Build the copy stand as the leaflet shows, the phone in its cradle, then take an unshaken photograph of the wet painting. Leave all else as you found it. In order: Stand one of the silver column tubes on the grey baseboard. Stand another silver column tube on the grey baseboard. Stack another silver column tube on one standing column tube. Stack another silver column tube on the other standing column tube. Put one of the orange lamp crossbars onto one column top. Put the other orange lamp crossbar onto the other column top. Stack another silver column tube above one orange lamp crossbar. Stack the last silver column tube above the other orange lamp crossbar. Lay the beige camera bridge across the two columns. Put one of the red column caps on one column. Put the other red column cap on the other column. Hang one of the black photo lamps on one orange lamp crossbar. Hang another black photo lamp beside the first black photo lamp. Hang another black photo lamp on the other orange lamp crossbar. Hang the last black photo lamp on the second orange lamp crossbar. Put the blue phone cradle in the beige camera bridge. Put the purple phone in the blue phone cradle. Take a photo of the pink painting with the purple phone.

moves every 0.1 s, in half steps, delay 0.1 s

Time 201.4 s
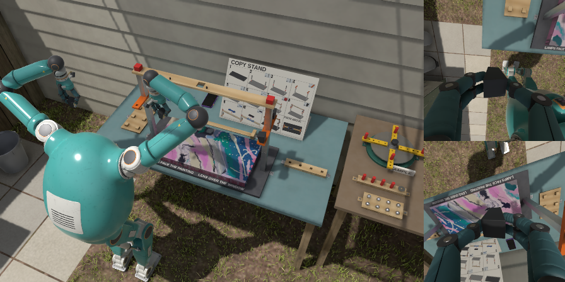C549 R427813573506599508420500560025t500478645i512520646m488521646e475766515 L308810597499600498593500463026t500522645i512479646m488479646e240776583

R422488561503484500500e445478576
R431490553503486500500e449482562
R440490544503488500500e454488553
R443494544500488500500e452494551
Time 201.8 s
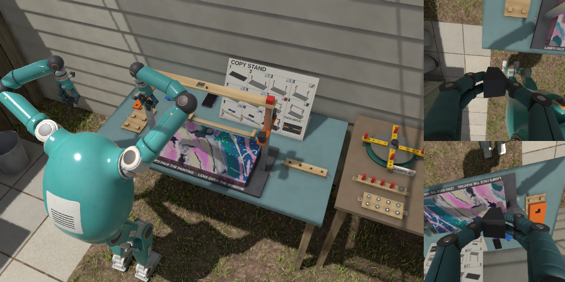C549 R409811587506599509414500551025t500478645i512520646m488521646e463761532 L308810597499600498593500463026t500522645i512479646m488479646e240775582

R440490547502486501500e446490549
R435494551503488500500
R432492551503490500500
R442498541503492500500
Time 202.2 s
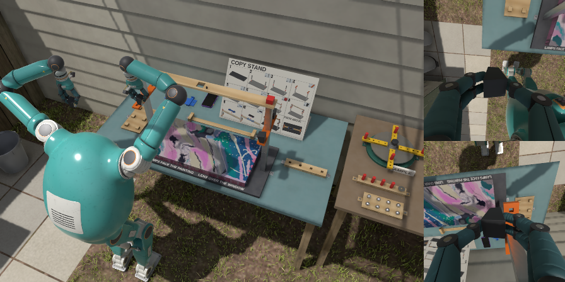C549 R397809596505599511410500544025t500478645i512520646m488521646e452760543 L309810597499600498593500463026t500522645i512479646m488479646e240775582

R462498529
R482498514
R495500503500498500500
hold
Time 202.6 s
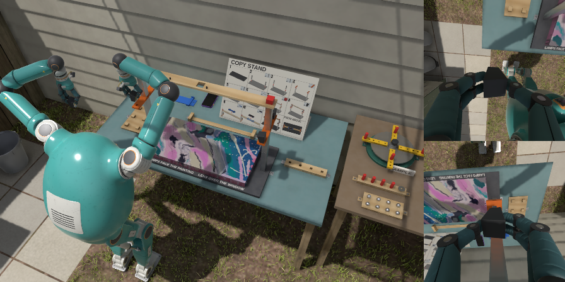C549 R388809603505599512408500540025t500478645i512520646m488521646e444760550 L308810597499600498593500463026t500522645i512479646m488479646e240775582

hold
hold
R503516500502502504500
R506532502502502507500
R506536502502502507500
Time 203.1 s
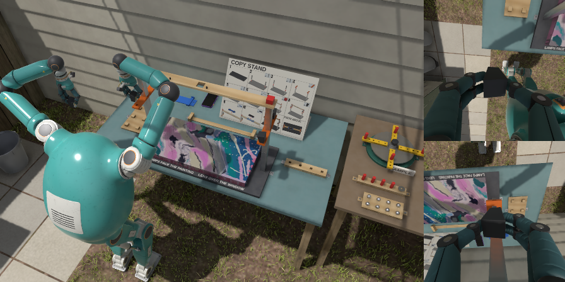C549 R388810602504599512408499540025t500478645i512520646m488521646e444761550 L308810597499600498593500463026t500522645i512479646m488479646e240775582

R503530502
R499526502e504506501
R500524500e500504503
R500514500e500504503
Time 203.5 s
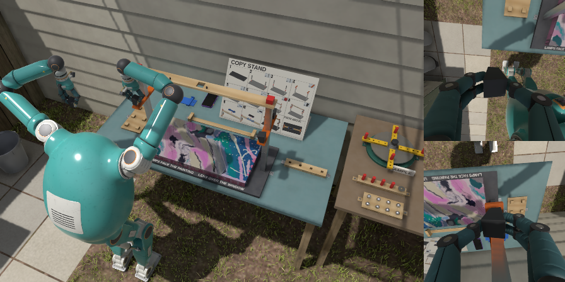C549 R389817603501599513409496541025t500478645i512520646m488521646e447764550 L309810597499600498593500463026t500522645i512479646m488479646e240776582

hold
R500500500
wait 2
R500502500
R500504500
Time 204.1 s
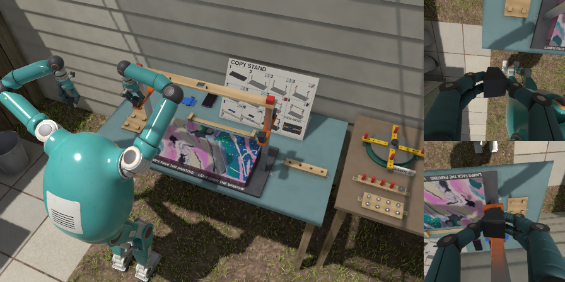C549 R389819603501599513409496541025t500478645i512520646m488521646e448765550 L308810597499600498593500463026t500522645i512479646m488479646e240775582

R500504500
hold
hold
hold
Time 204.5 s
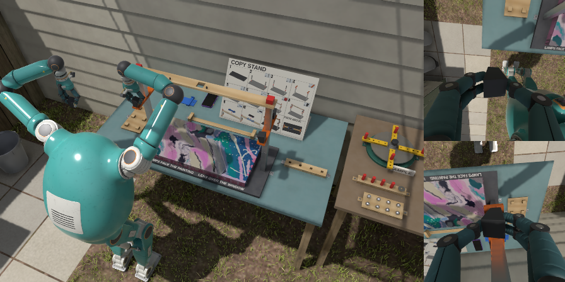C549 R389819603501599513409496541025t500478645i512520646m488521646e448765550 L308810597499600498593500463026t500522645i512479646m488479646e240775582

Rt500513496i500488496m500489496
Rt500500501i500499500m500499500
Rt500499500i500501500m500501500
Rt500498500i500503500m500503500
Rt500497499i500504500m500504500
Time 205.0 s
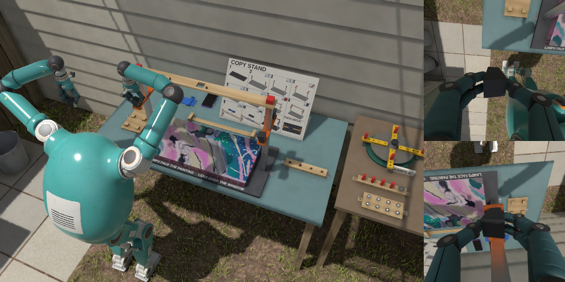C549 R389819603501599513409496541028t500476646i512521646m488522646e448765550 L308810597499600498593500463026t500522645i512479646m488479646e240775582

Rt500492499i500509500m500508500
Rt500491500i500510500m500509500
hold
Ri500504500
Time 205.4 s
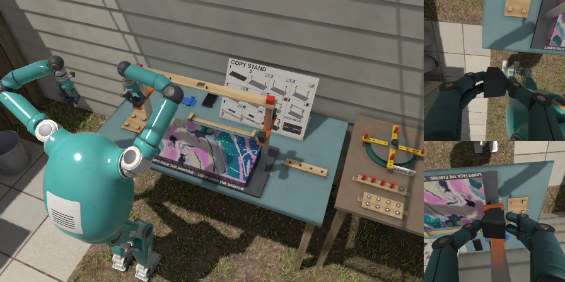C549 R389820603501599513409496541042t500470645i512529647m488529646e448765550 L309810597499600498593500463026t500522645i512479646m488479646e240775582

hold
Rm500501501
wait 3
R500488500 L501498511497496500500
R500468500 L504496531493486502500
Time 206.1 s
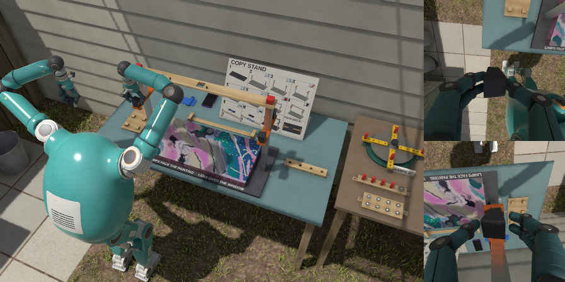C549 R389820603501599513409496541049t500466645i512533647m488533647e448765550 L308810597499600498593500463026t500522645i512479646m488479646e240775582

R504452495498502499500 L507496546490480503500
R512444491497504498500 L508498555490478503500
R526448480497506495500e503472477 L506498553490480503500
R543460465497510495500e523476464 L505500545490486503500
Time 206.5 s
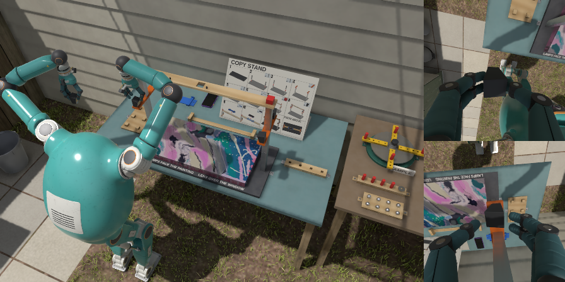C549 R390811602502599512409497542049t500466645i512533647m488533647e447762549 L310810605498600492597500475026t500522645i512479646m488479646e244775587

R558480452497512498500e544488453 L505500529493492502500
R571498442498512499500e563500443
R578510436498512499500e569508435
R576512435500510500500e568512429
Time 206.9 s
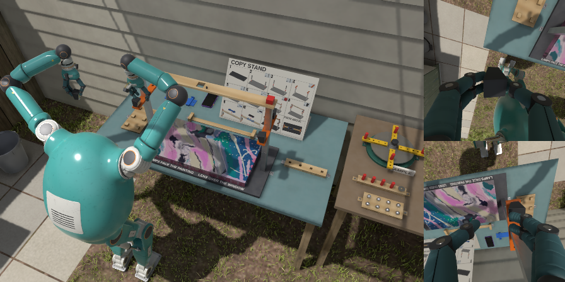C549 R402806593506599510413500549049t500466645i512533647m488533647e455759539 L311810612497599486598500482026t500522645i512479646m488479646e247775590

R576520435499510502500e565518427
R578518436499510502500
R578518436497510500500
R578518436497512500500
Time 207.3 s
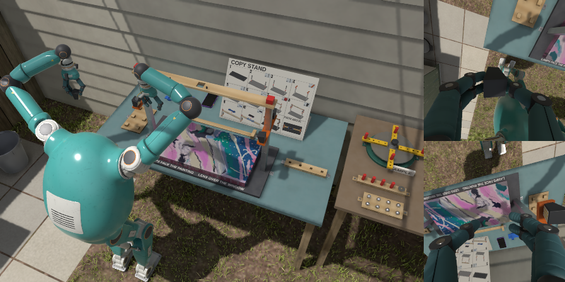C549 R416808581506599510416499555049t500466645i512533647m488533647e470762523 L310809612498599487598500482026t500522645i512479646m488479646e247774590

R570514443498510499500
R558512452498508499500
R553512455498508499500
R558512452500508500500
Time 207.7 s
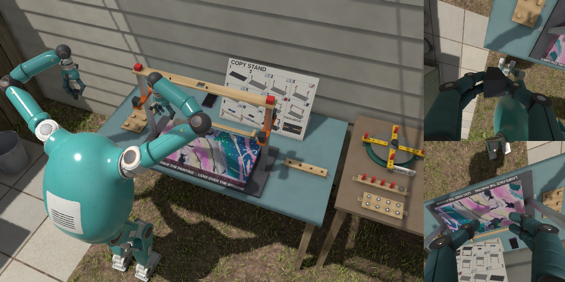C549 R432812568506599509421499561049t500466645i512533647m488533647e479768507 L311810612498599487598500482026t500522645i512479646m488479646e247774590

R565516447500508500500
R568522446497508500500 L500500500
R560522453497508500500
R543516465500506500500
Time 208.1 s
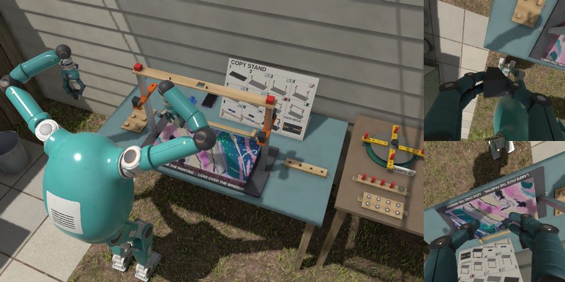C549 R447816556506599508425499566049t500466645i512533647m488533647e483774490 L311810612498599487598500482026t500522645i512479646m488479646e247774590

R524510479
hold
hold
R500500500
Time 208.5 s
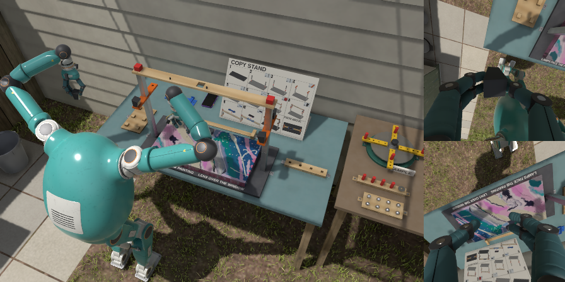C549 R453818550506599508427499568050t500466645i512533647m488533647e483777481 L310810612498599487598500482026t500522645i512479646m488479646e247775590

Lt500476490i500523490
B502501497
B507502486
R500500503 B515502472
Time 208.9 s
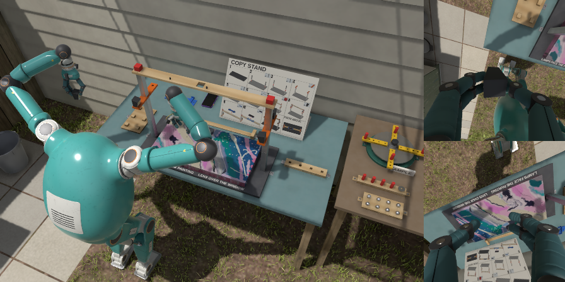C549 R453818550507599508427499568050t500466645i512533647m488533647e483777481 L311810612498599487598500482026t500522645i512480646m488479646e248775591

B523503457
B529504445
B534505435
B537505429
